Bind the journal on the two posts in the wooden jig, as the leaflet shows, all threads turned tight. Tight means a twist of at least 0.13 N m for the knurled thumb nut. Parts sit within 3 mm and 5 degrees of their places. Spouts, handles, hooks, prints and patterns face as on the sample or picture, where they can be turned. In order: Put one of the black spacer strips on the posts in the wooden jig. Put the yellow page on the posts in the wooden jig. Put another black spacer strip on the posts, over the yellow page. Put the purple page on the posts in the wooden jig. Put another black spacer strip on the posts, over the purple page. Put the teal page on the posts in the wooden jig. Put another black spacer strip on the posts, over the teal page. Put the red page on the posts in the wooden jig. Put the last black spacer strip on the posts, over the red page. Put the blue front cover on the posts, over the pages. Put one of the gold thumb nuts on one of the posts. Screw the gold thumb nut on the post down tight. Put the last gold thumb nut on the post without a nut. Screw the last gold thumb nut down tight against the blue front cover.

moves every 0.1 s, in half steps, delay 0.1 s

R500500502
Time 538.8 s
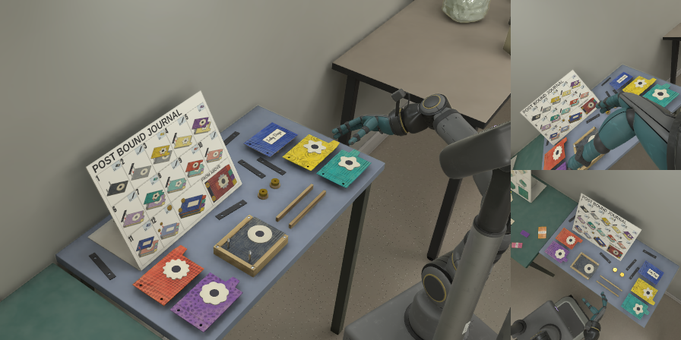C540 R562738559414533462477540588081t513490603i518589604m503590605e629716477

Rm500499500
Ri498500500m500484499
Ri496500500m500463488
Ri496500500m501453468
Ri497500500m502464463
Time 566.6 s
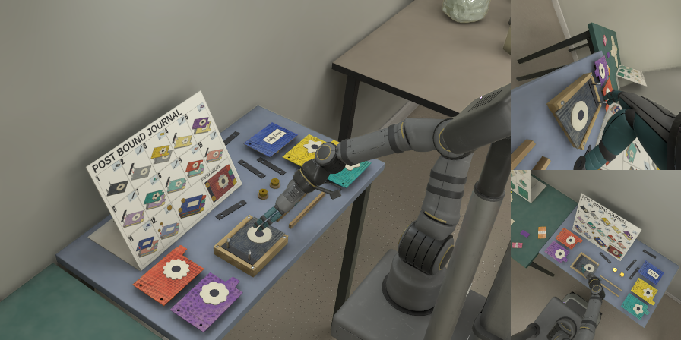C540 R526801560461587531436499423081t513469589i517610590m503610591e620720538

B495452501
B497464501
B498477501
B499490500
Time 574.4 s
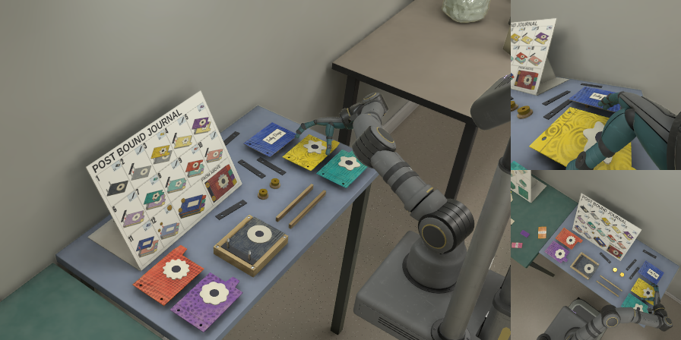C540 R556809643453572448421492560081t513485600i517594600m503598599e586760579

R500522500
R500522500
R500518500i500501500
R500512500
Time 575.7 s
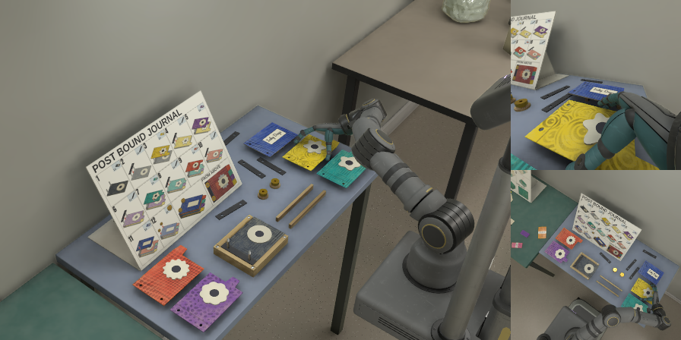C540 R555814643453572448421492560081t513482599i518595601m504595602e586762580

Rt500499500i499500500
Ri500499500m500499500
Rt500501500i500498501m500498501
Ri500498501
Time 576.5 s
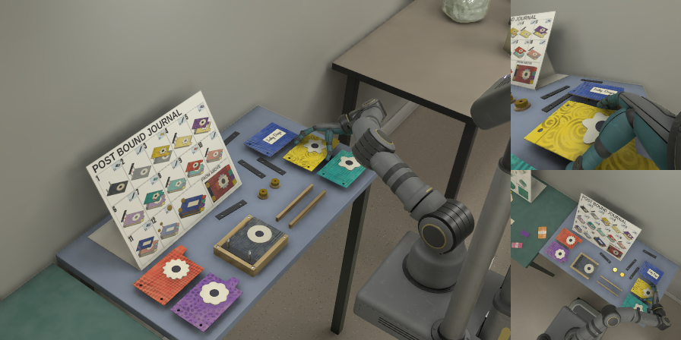C540 R555814643453572448421492560081t513483599i518592602m504594603e586762580

Rt499502501i500498501m500498501
Rm500497501
hold
R500498500t500501500
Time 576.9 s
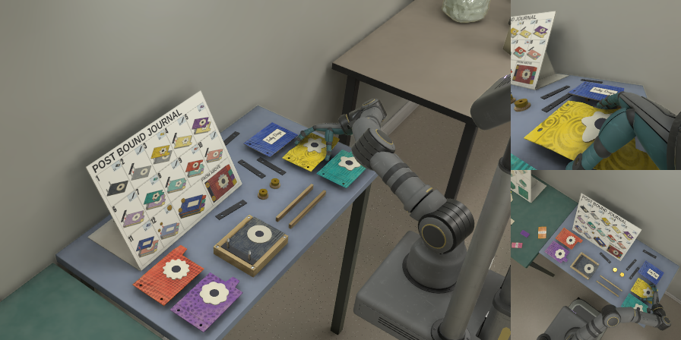C540 R555814643453572448421492560081t513484600i518592603m504593604e586762580

R500492500
R500482498
R496470492
R489462478e483476479
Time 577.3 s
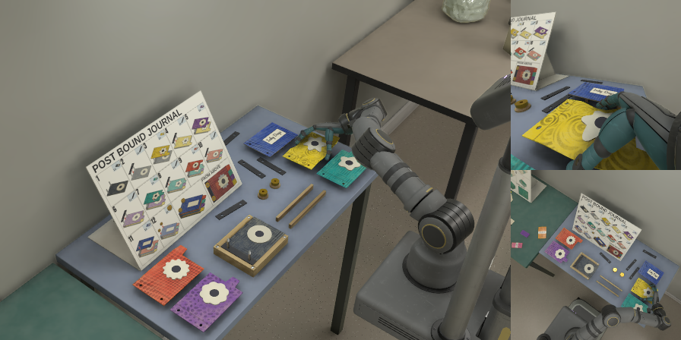C540 R555813643454572448421492560081t513484600i518591603m504592604e586762580

R478458455e469464457
R466460429e456454435
R457466407e451446416
R450472394e455444405
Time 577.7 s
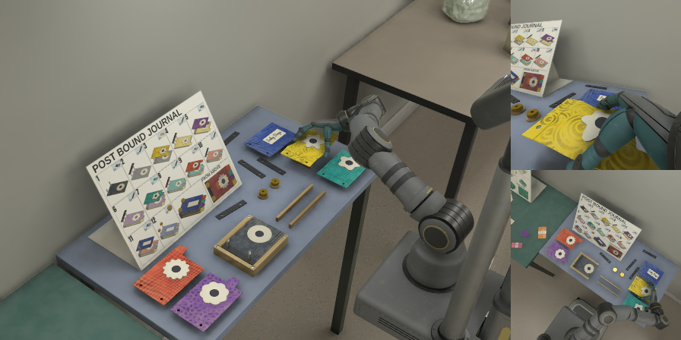C540 R552807636453572448421492561081t513484600i518591603m504592604e581756573

R448480388e463446399
R448484386e473450397
R448488386e482454395
R448490388500500502500e490458394
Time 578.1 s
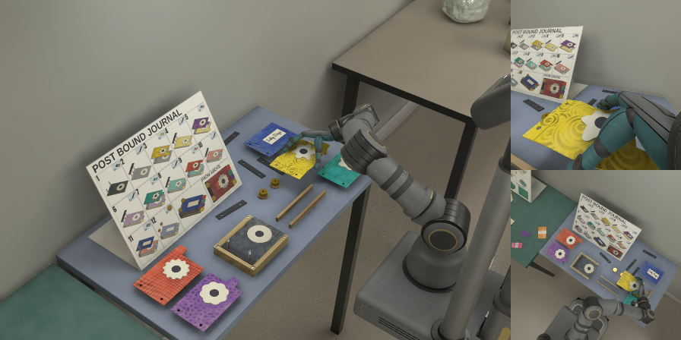C540 R545803619453572448421492561081t513484600i518591603m504592604e574746555

R446492388e501460396
R446494388e509464396
R446494386e517466397
R448496386e525470399
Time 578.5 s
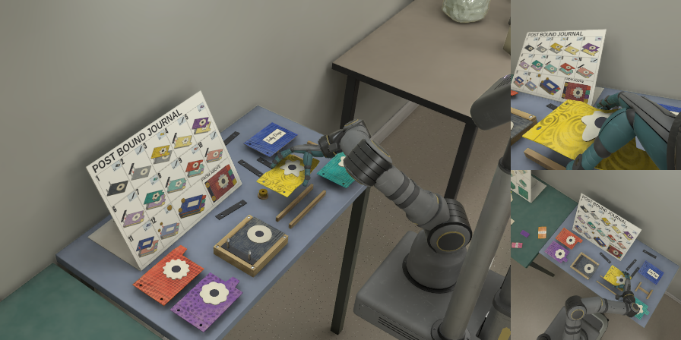C540 R535801599452571449421491561081t513484600i518591603m504592604e574739536

R448496386e531474401
R448498386e537480405
R446498388e541484411
R446500388e545488416
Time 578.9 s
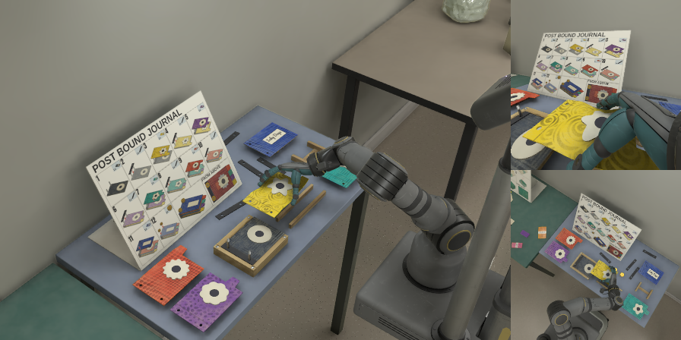C540 R525801576452571449421491561081t513484600i518591603m504592604e579734518

R450502394500500502500e543492424
R455502403e540496435
R463504421
R472504443
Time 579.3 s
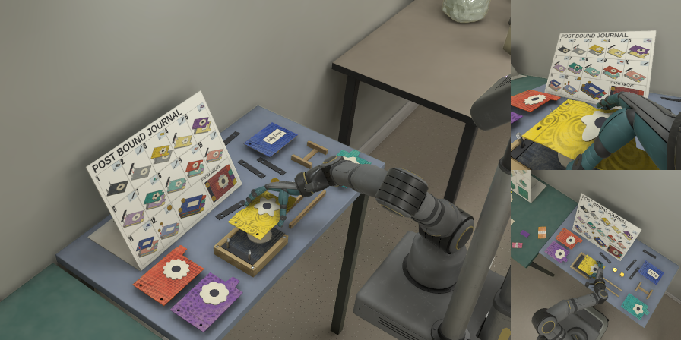C540 R516801557452571449421491561081t513484600i518590603m504592604e586732505

R485504466
hold
hold
R500498502
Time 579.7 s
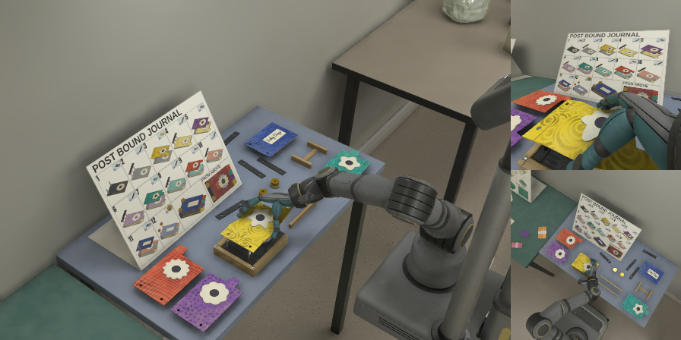C540 R513802549452571449421491561081t513484600i518590603m504592604e589733500

hold
R500500502
R500508504500500498500
R500514506502502498500
R500512506
hold
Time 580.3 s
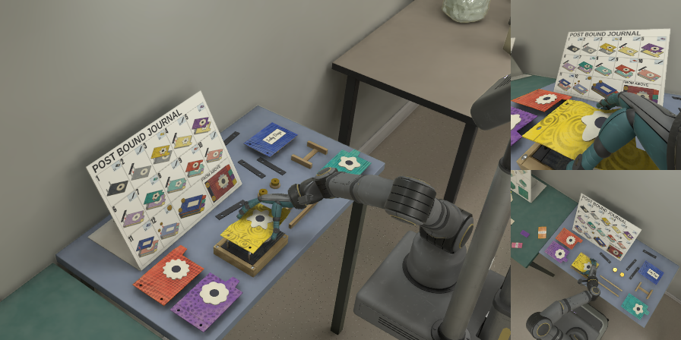C540 R513802549452571449421491561081t513484600i518590603m504592604e589733500

R502502502500500498500
hold
hold
hold
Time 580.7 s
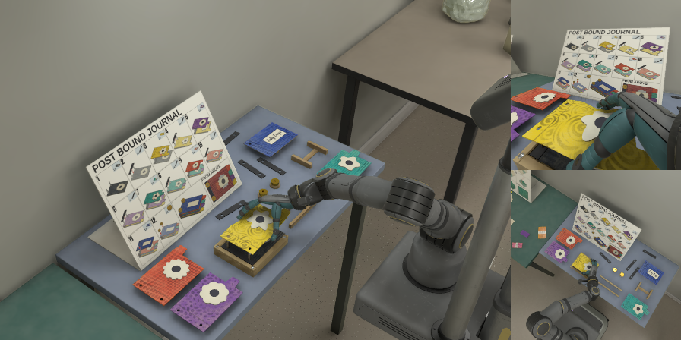C540 R513804549452572450422491562081t513484600i518590603m504592604e589733500

R500502500
R500504500
R500508500
R500510502
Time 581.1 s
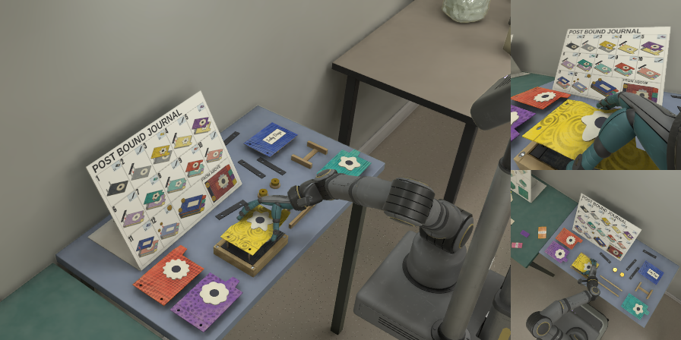C540 R513804549453572450422491562081t513484600i518590603m504592604e588733500

R500510502
R500508502502500498500
R500508500504500496500
R498510500506500496500
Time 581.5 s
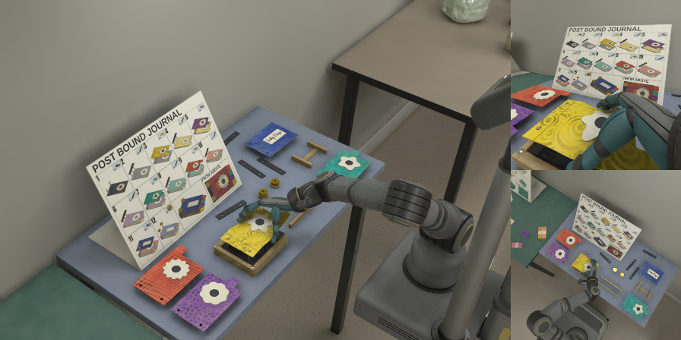C540 R513806549453573450422492561081t513484600i518590603m504592604e587734500

R498510502508500496500
R500510502508500494500
R502510502506500494500
R502508500506500496500
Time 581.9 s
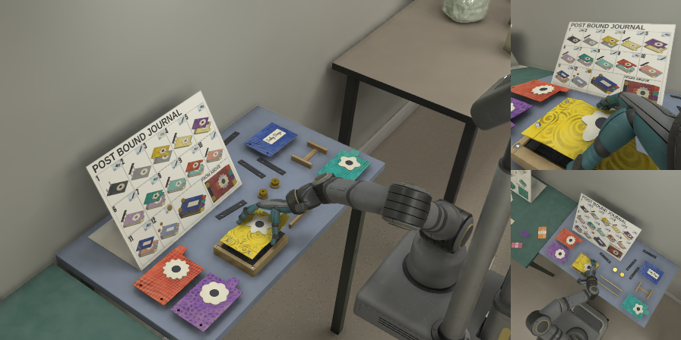C540 R513808549455576453421491561081t513484600i518590603m504592604e587735499

hold
R500502502502500498500
hold
R500500502
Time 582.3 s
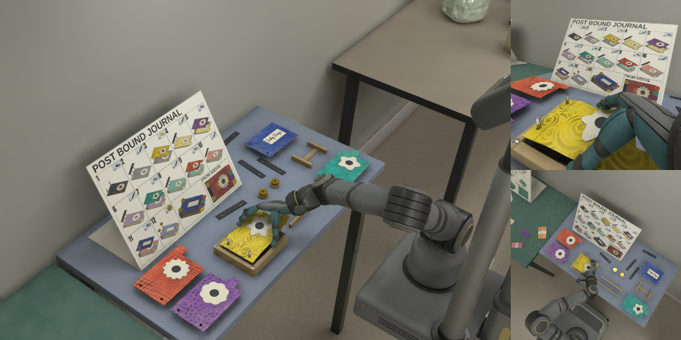C540 R513809549457578455421491561081t513484600i518590603m504592604e587736498

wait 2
Rm500499500
R500500502m500500501
Rt500499499i500501499m500501499
Rt499498499i500502499m500502499
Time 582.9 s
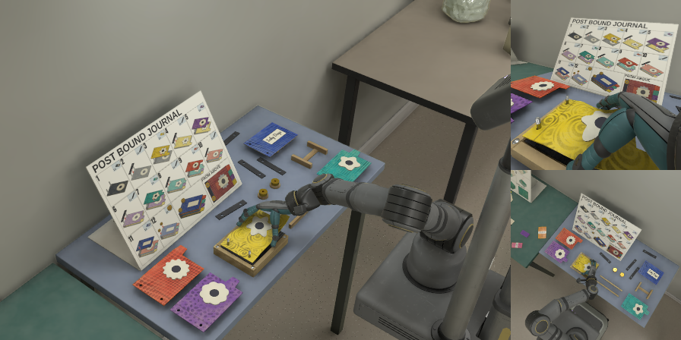C540 R513809549457578455421492561081t513484600i518590603m503592604e587736498

Rt500497498i500503498m500502498
Rt501497499i500504498m500503498
Rt504493496i500508495m500509494
Rt499494496m500507495
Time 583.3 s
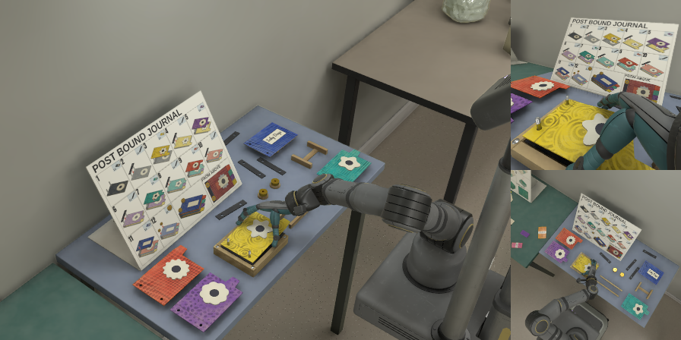C540 R513809549457578455421492561081t513481599i518593601m503595602e587736498

Rt499498498i500506497
hold
R500492502
R500476502
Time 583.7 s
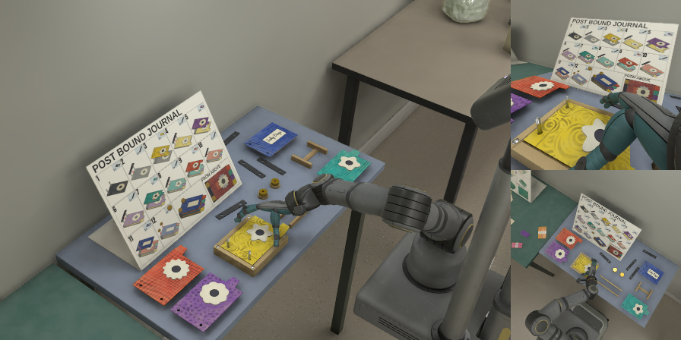C540 R513809549457578455421492561081t513477596i518601597m503602597e587736498

R500462502
R500452502
R500460502
R502476502
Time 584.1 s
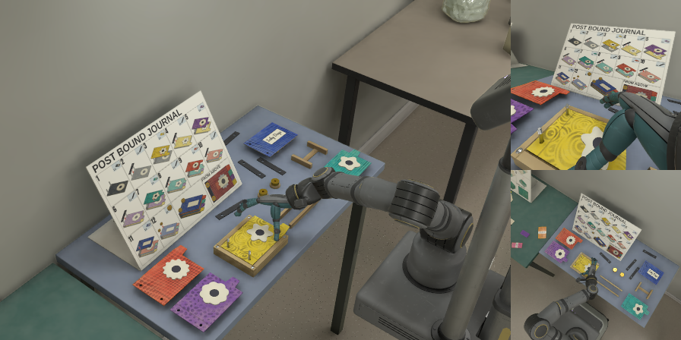C540 R513803549457578455421492561081t513477596i518601597m503602597e591733498

hold
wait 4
Ri500499500m500499501
Rt500503502i499497502m500490503
Rt501506505i496493505m500454495
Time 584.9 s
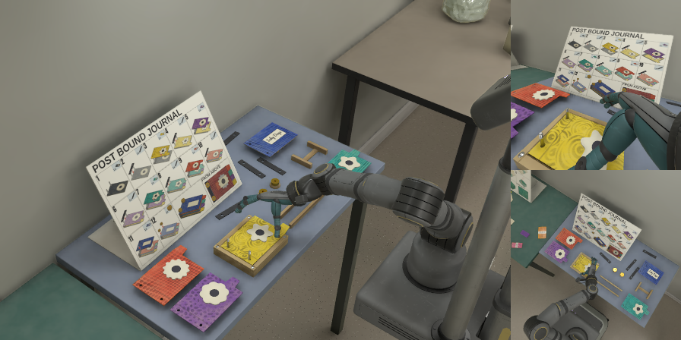C540 R513801549457578455421492561081t513477596i518601597m503602598e592732498

Rt501510506i496490506m501441477
R500498502t500510505i496490505m502451464
Rt499507503m502477469
Ri499497501
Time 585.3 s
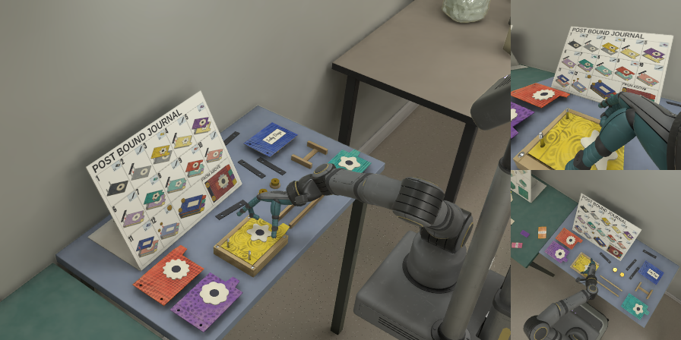C540 R513801549457578455421492561075t514484601i514594602m504550587e592732498

hold
hold
R503500526502494498500t500506501i500496501e480508511
R506500550506488496500t500509500i500491498
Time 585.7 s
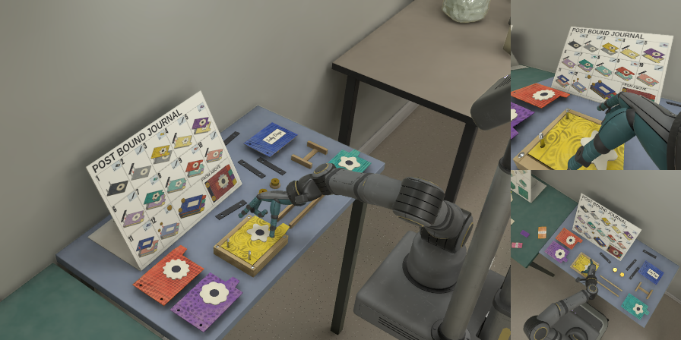C540 R513801549457578455421492561060t513489603i513588604m505537563e593732498

R506500572510476492500t500511496i500488492
R509498582514466490500t500513489i500490489
R509498584518460489500t500512488i500491488
R511500584520460489500t500510490i500490493
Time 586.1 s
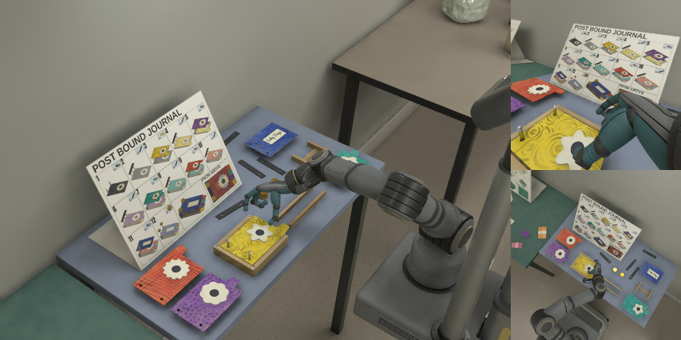C540 R514801559466582455414492550040t513502600i513573599m505537563e585733506

R511500578522460489500t501511495i501490496
R511500576522460489500t501510498i501491499e456530568
R508500572524460491500t501505500i501495500e460532563
R508500570524460493500t500502500i500496500e466532561
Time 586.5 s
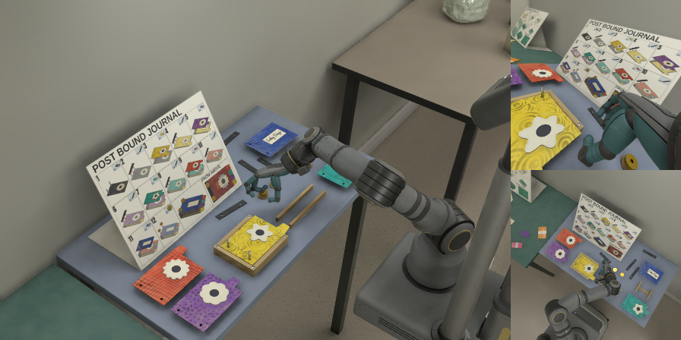C540 R516801573482590459404493526021t514516591i514562591m505537563e576737519

R508502566526462495500i500498500
R510502566526462497500
R510502564528462499500t500503500
R508502562528462501500t500501499i500498499m500500499
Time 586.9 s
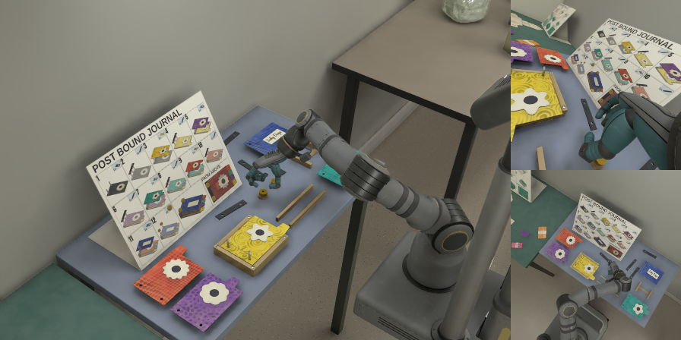C540 R517802584493595469400494505017t514518591i514558592m505537563e570742529

R508502562528464501500t500502500i500499500
R510504562528464503500t500501499i500498499
R510506560530464505500i500499500m500500498e493524542
R512506560530464507500t501501500i500501500m500500501e495524540
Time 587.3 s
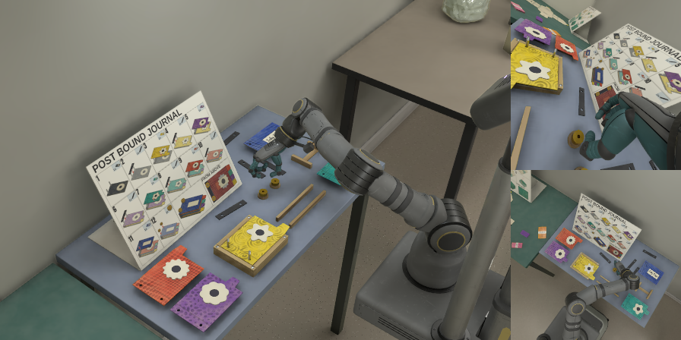C540 R519802597498599487403496478014t514520591i514557591m505537562e569746539

R512506560530464509500m500500501
R512508562528466511500
R512510562528466513500
R512512562528466513500
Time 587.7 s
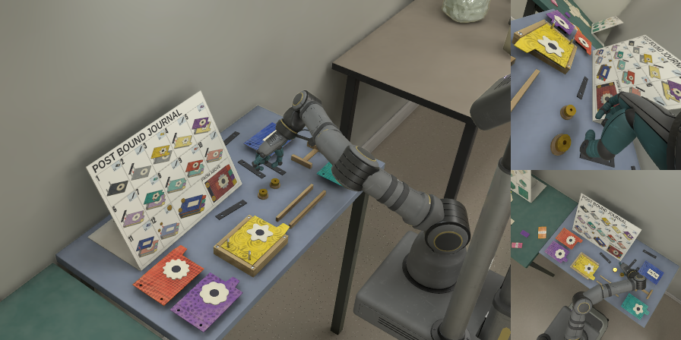C540 R521803607495600502409497459014t514521590i514558591m505537562e568750546

R512516562531466515500
R514520562529466517500
R514526562529468519500
R514532558525470519500e510530546
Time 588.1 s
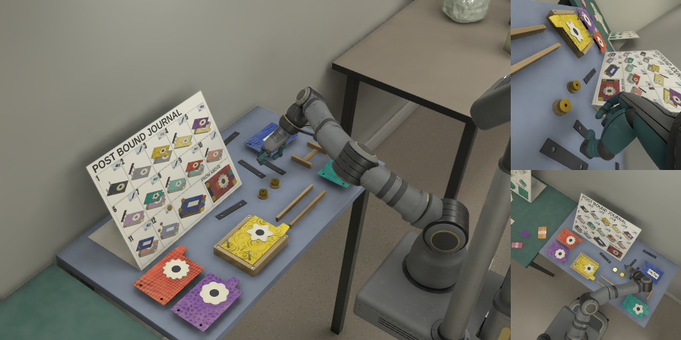C540 R522806618485597518420499440014t515521591i514558591m505537562e570753554

R512540548521476515500e505534540
R507542534512484512500
R503532520
R502516508
